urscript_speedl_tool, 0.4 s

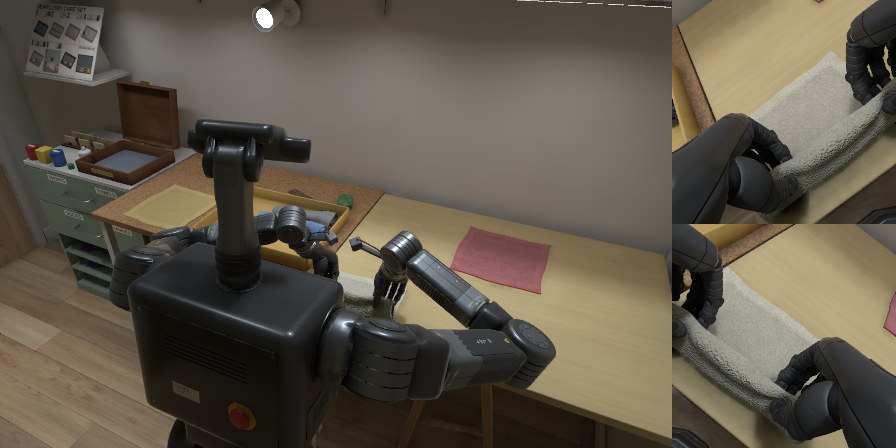R 96 794 878, -27 95 -17, 24 24 94, 6, tips 16 38 123, 21 59 125, 5 59 125, -12 55 122, -28 56 110. L -29 795 936, 5 95 -31, -55 -24 -80, 8, tips 15 -39 124, 21 -60 125, 4 -64 124, -12 -64 121, -28 -59 109. Base. Camera 1602, 0 54 84, 100 1 0

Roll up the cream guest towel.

speedl(in_tool([-0.008, 0.034, 0.004, 0.30, 0.05, 0.05]), a=5) # right
rq_move(254) # right
set_thumb([0.000, 0.000, 0.000]) # right
set_index([0.000, 0.000, 0.000]) # right
set_middle([0.000, 0.000, 0.000]) # right
set_ring([0.000, 0.000, 0.000]) # right
set_little([0.000, 0.000, 0.000]) # right
speedl(in_tool([-0.004, -0.035, 0.003, -0.29, 0.06, -0.04]), a=5) # left
rq_move(255) # left
set_thumb([0.000, 0.000, 0.000]) # left
set_index([0.000, 0.000, 0.000]) # left
set_middle([0.000, 0.000, 0.000]) # left
set_ring([0.000, 0.000, 0.000]) # left
set_little([0.000, 0.000, 0.000]) # left
set_base([0.000, 0.000, 0.000])
